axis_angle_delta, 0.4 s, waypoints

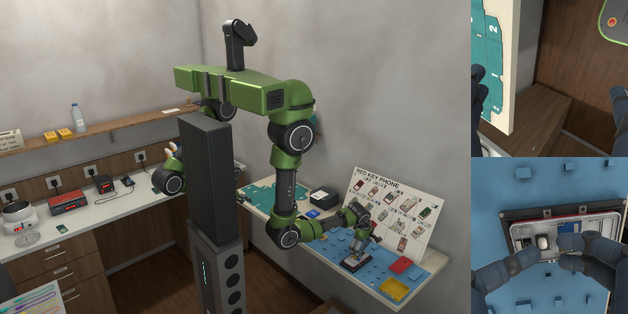R 437 -285 939, -9 -1 -100, -100 -4 9, 15, tips 0 -17 130, 12 15 131, -12 15 131. L 160 232 1010, 45 6 -89, -88 -13 -45, 126, tips 0 75 145, 12 -74 147, -12 -74 147. Base. Camera -588 -930 1931, 49 77 -41, 83 -56 -6

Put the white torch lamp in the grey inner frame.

right position: -7.9 -11.1 -1.3; rotation: 0.04 -0.97 -0.26 8.7; gripper: 1.0; thumb: 0.0 0.4 -0.1; index: 0.0 -0.2 0.0; middle: 0.0 -0.3 0.0
left position: 0.0 0.0 0.0
base: 0.0 0.0 0.0
